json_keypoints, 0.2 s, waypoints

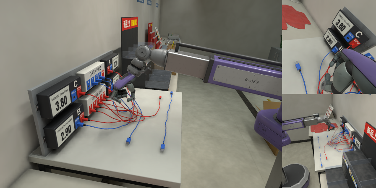R 678 -268 989, -8 5 -100, 99 8 -8, 9, tips 17 28 104, 18 67 105, 6 36 87, -9 31 78, -19 32 70. Base. Camera 763 487 1354, -19 -90 -39, -98 20 2
{"arm": {"points": [687.8, -274.7, 1108.8, 663.5, -269.5, 990.6, 691.9, -267.1, 988.3], "thumb": [17.1, 28.0, 104.3], "index": [17.9, 67.0, 105.1], "middle": [6.2, 36.2, 86.9], "ring": [-8.8, 31.2, 78.3], "little": [-18.7, 32.1, 70.3]}, "base": [0.0, 0.0, 0.000]}

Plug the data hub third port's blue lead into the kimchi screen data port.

{"arm": {"points": [681.5, -273.1, 1079.3, 659.4, -251.8, 962.4, 688.0, -253.0, 960.3], "thumb": [17.5, 27.4, 104.2], "index": [17.6, 66.8, 105.4], "middle": [5.9, 35.3, 85.9], "ring": [-9.2, 31.2, 77.4], "little": [-18.3, 32.3, 70.6]}}
